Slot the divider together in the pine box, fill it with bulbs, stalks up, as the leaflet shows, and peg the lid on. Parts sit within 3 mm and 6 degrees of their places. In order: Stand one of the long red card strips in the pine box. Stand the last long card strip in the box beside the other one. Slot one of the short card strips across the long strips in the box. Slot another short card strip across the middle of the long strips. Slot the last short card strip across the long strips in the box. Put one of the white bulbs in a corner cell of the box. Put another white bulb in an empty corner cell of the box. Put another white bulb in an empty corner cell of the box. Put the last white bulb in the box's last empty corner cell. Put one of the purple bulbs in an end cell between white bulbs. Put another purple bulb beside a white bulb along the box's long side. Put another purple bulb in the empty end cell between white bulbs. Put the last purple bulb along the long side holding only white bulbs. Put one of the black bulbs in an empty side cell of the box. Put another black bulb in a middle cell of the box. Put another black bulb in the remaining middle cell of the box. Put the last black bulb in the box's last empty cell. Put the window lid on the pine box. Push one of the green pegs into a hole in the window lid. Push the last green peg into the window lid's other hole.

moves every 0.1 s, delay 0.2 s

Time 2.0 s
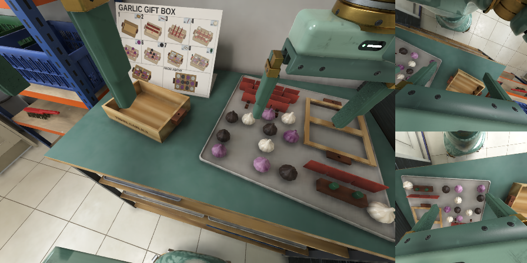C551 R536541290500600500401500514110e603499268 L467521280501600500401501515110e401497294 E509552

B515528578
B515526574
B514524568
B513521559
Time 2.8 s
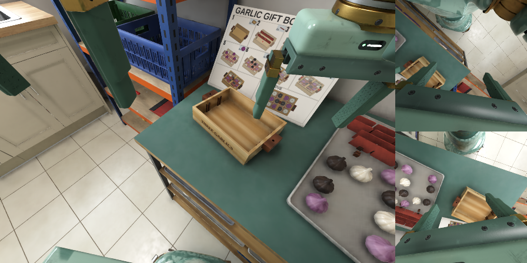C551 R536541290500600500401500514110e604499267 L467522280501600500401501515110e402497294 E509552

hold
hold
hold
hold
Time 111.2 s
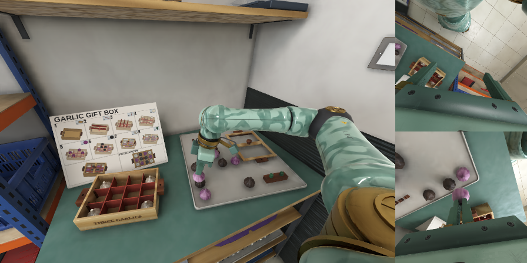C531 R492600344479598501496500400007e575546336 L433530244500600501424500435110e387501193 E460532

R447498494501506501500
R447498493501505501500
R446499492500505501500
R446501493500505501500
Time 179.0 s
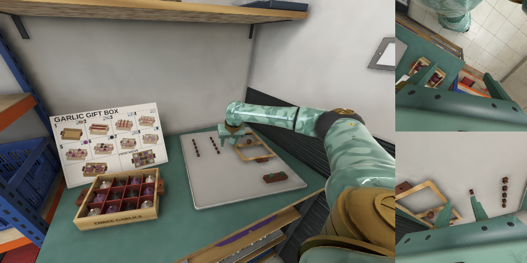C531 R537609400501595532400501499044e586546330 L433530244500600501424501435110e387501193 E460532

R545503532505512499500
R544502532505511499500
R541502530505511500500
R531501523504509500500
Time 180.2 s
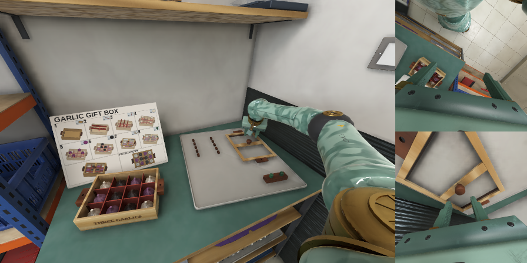C531 R569612423512591541404500529044e582548333 L433530244500600501424501435110e387501193 E460532

R499499499
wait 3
R499505499
R498512499
R498517499
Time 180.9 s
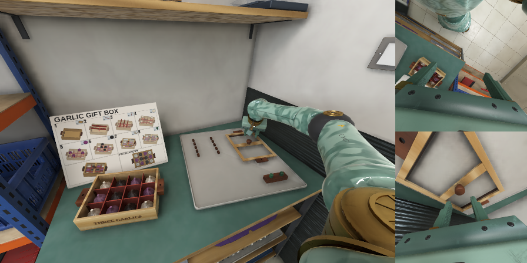C531 R568612423512591541404499529044e582548332 L433530244500600501424501435110e387501193 E460532

R499518499
R500515499
R501512499
R500508499
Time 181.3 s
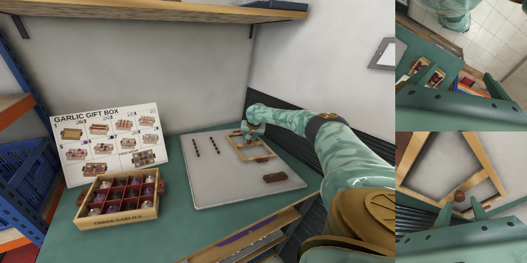C531 R568619423512591541404500529044e580551333 L433530244500600501424501435110e387501193 E460532

R500505499
hold
hold
R500499500500500500460
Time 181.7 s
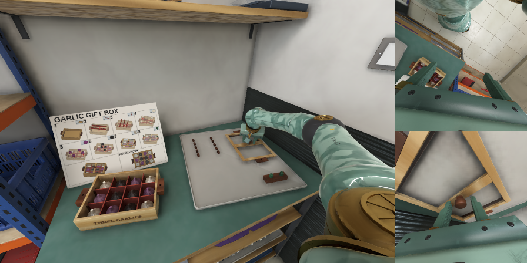C531 R568622423512591541404499529044e580552333 L433530244500600501424501435110e387501193 E460532

R500499500500500500460
R500500500500500500461
hold
hold
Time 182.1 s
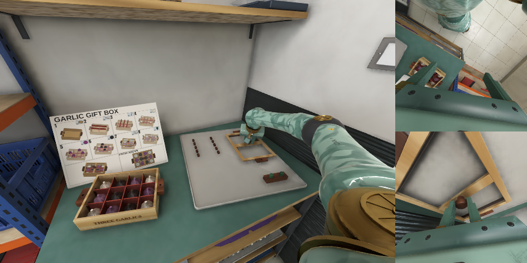C531 R568622423512591541404499529027e580552333 L433530244500600501424501435110e387501193 E460532

hold
R500491499
R500482499
R496469497500499500500
R489463491500496500500e513483495
R476469481500492500500
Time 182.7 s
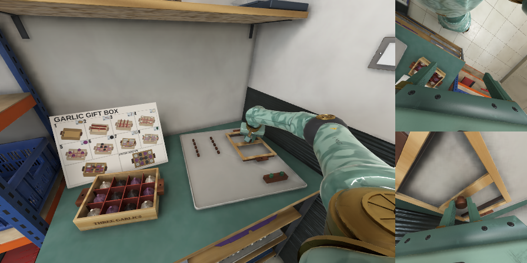C531 R567618422512591540404500528027e582549332 L433530244500600501424500435110e387501193 E460532

R463481472500488500500
R455490466500485500500
R454493465500484500500
R453494465499484501500
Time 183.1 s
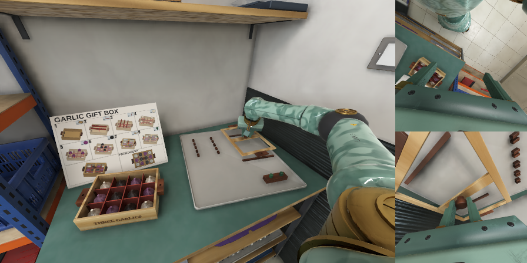C531 R556607414507590542401500516027e589545328 L432530244500600501424500435110e387501193 E460532

R453494464499484501500
R453493464499485500500
R453493464500485500500
R452494465500484500500
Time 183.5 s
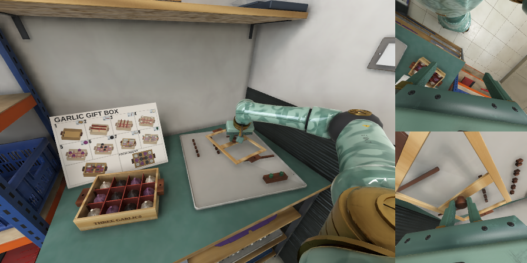C531 R537605399497590543400500493027e591545327 L433530244500600501424500435110e387501193 E460532

R452495465499484501500
R451495466499484501500
R450495467500484500500e481499512
R450496468500484500500e479496513
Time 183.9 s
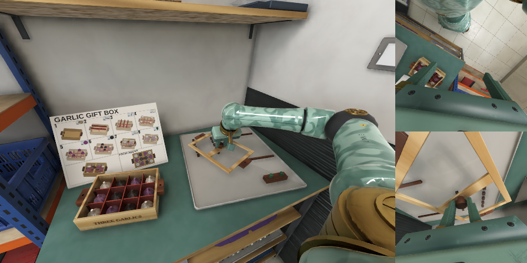C531 R518602385488591541404500471027e587545330 L433530244500600501424500435110e387501193 E460532

R450496469500484500500
R450497470499484500500
R449497470500484501500
R448498472500484501500
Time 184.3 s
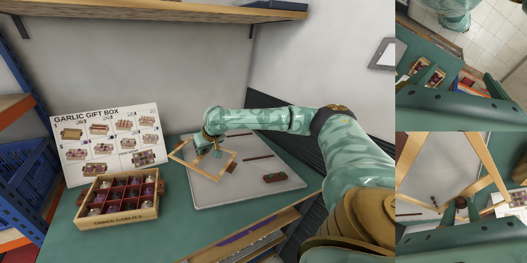C531 R497601372479591537413501450027e577544335 L433530244500600501424500435110e387501193 E460532

R448498472500485500500
R448499473500485500500
R448499475500484501500
R448499475500484501500e457501506
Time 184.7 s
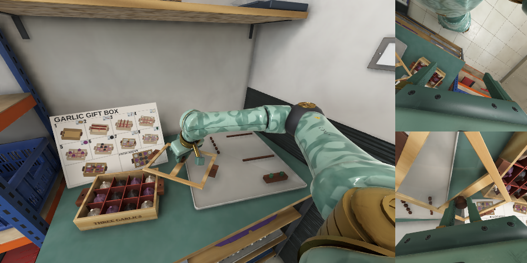C531 R475601360472591531427500432027e561545340 L433530244500600501424500435110e387501193 E460532

R448499475500485501500e455500503
R447499475500485500500e455501501
R448500475500484500500e454504498
R449500475500485501500e455505495
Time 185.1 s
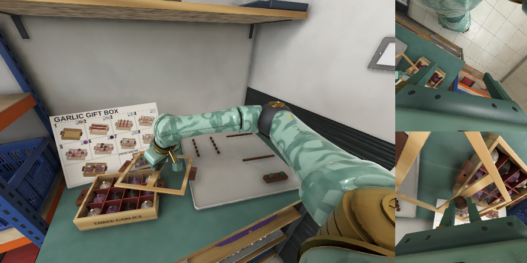C531 R453601350465591524444500417027e542546342 L433530244500600501424500435110e387501193 E460532

R452499477500486501500e457504492
R463499482500489501500e467503493
R476499488500493501500
R489500496
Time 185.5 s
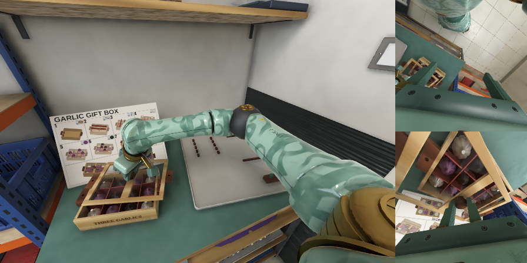C531 R433602339462591515463500407027e525548339 L433530244500600501424500435110e387502193 E460532

R497501499
hold
R501501500
R501500500500499500500
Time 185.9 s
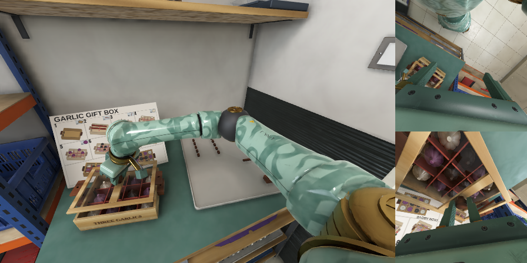C531 R428602337460591514466500406027e522548338 L433530244500600501424500435110e387501193 E460532

hold
hold
R500499500
hold
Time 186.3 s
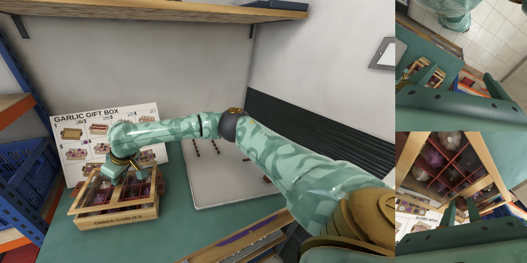C531 R428602337460591513467500405027e522549338 L433530244500600501424501435110e387501193 E460532

R500502499
R501507499501501501500
R502511499
R502512500
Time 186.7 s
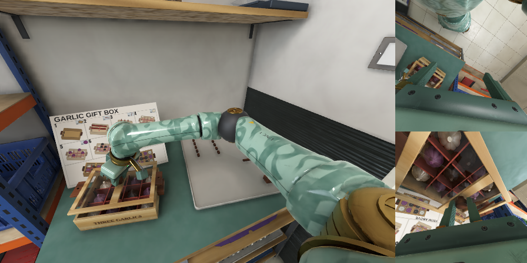C531 R428604337460591514467500406027e522550338 L433530244500600501424501435110e387501193 E460532

R501511500
R500509500
R500507499
R501505499
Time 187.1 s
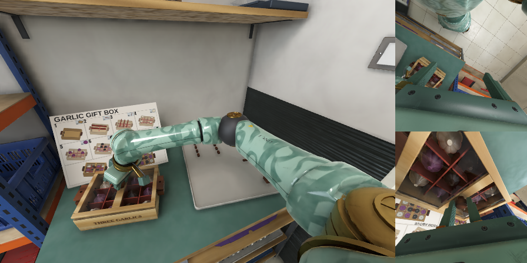C531 R428609338460590514466500406027e522552338 L433530244500600501424501435110e387501193 E460532

hold
R501500500
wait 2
R500500500500500500511
hold
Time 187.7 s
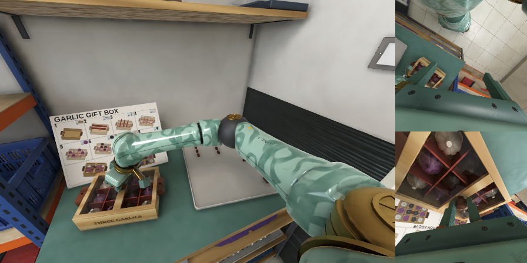C531 R429610338460590514466500406027e522553338 L433530244500600501424501435110e387501193 E460532

hold
hold
R501496499
R501489499
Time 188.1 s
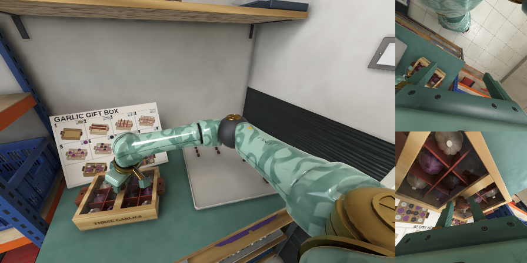C531 R428611338460590514466500406038e522553338 L433530244500600501424501435110e387501193 E460532

R511485501
R528488504
R543492508
R552496509
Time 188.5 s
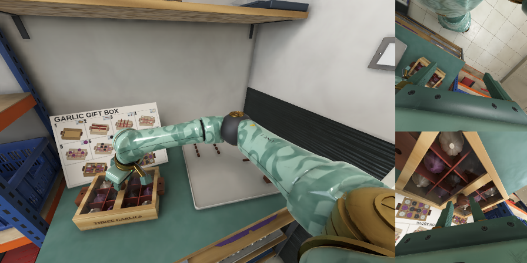C531 R434606338460590515466500406038e528551340 L433530244500600501424501435110e387501193 E460532

R554497509500499500500
R554498508
R554498508
R555499509
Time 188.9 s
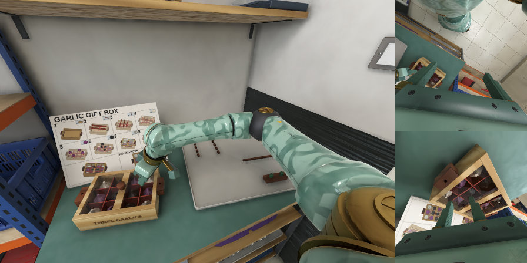C531 R455605342459590515467500406038e550550342 L433530244500600501424501435110e387501193 E460532

R555499509499499499500
R556499509
R555499508
R555499508
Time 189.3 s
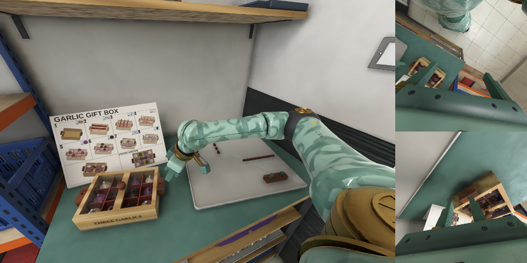C531 R478604346459590514468500405038e573549337 L433530244500600501424501435110e387501193 E460532

R555500509
R555501509500499500500
R554502509
R554502508
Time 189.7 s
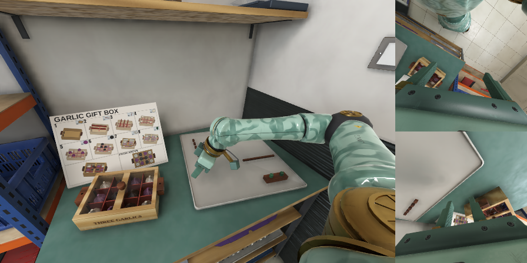C531 R500604350459590514469500405038e593546325 L433530244500600501424501435110e387501193 E460532

R554502508
R555503509500499499500
R554504509e525494467
R554505508e521497468
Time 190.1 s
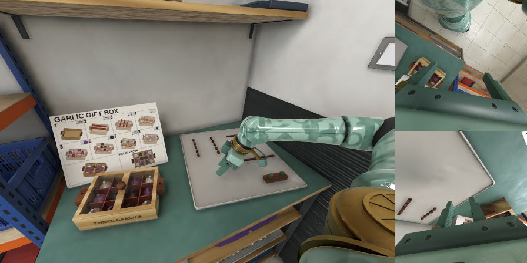C531 R523605354459590514470500405038e607541311 L433530244500600501424501435110e387501193 E460532

R554505508
R554507508
R553506509499499499500
R554506509e509501480
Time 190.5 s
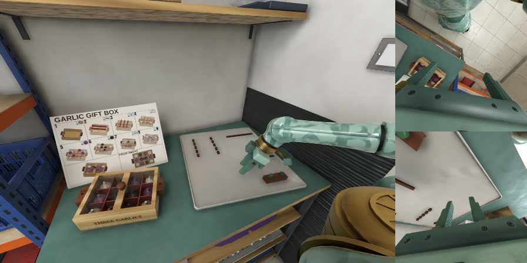C531 R545608358459590513470500405038e615540299 L432530244500600501424501435110e387502193 E460532

R554506508
R554506508
R553506508
R551506508500499500500
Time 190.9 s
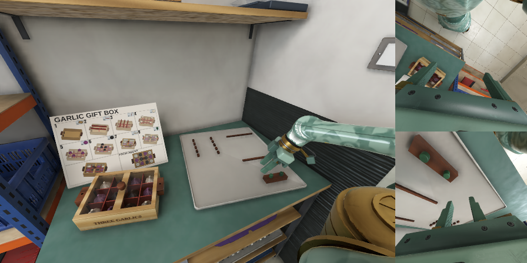C531 R568611361459590512471500404038e618540291 L432530244500600501424501435110e387502193 E460532

R543505507
R531504505e501507497
R518502503e500504500
R507502501e500502499
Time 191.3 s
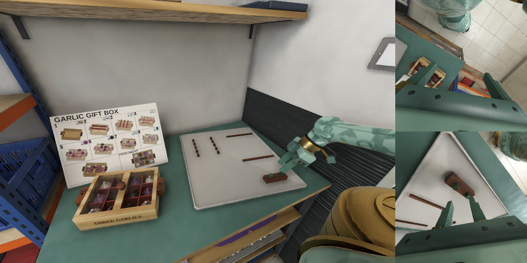C531 R585613364458590512472499404038e619542289 L432530244500600501424501435110e387502193 E460532

hold
hold
hold
R500503499500500500494
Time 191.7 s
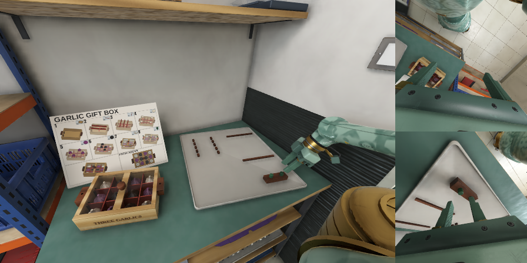C531 R587614365459590512472500404038e619543289 L433530244500600501424501435110e387501193 E460532

R500507499
R500510499
R500511499
R500511499
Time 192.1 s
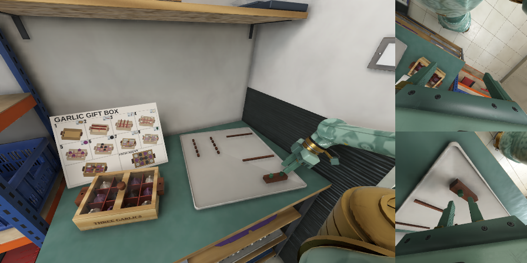C531 R587616364459590512472500404032e619543290 L433530244500600501424501435110e387501193 E460532

R500511499
R500510499
R500508500
R500506500
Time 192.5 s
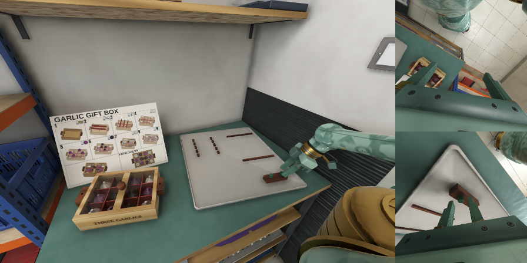C531 R587621364459590512472500404032e618544291 L433530244500600501424501435110e387501193 E460532

R500504500
hold
hold
R501499499500500500469
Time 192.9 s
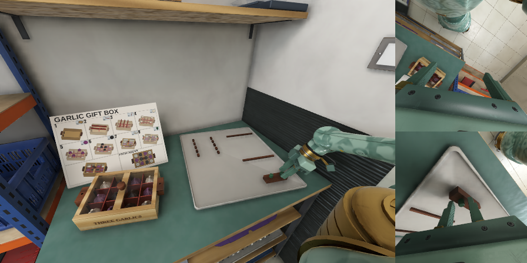C531 R587623364459590512472500404032e618545292 L433530244500600501424501435110e387501193 E460532

hold
R500500500
hold
hold
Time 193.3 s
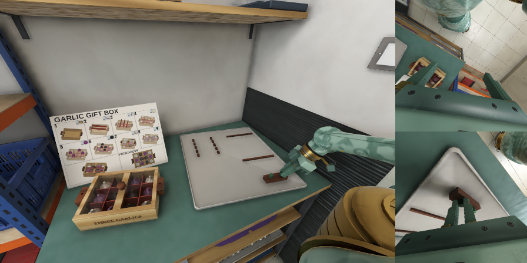C531 R587623364459590512472500404013e618545292 L433530244500600501424501435110e387501193 E460532

hold
R500491500
R500481500
R498468499
R493460498
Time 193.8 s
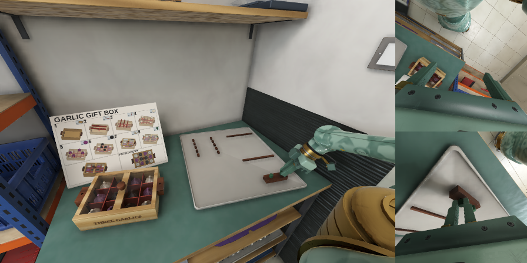C531 R587619364459590512472500404013e619544290 L433530244500600501424500435110e387501193 E460532

R480462496
R464471495500499500500e500494499
R452482493500498500500e499497503
R445490491e497498509
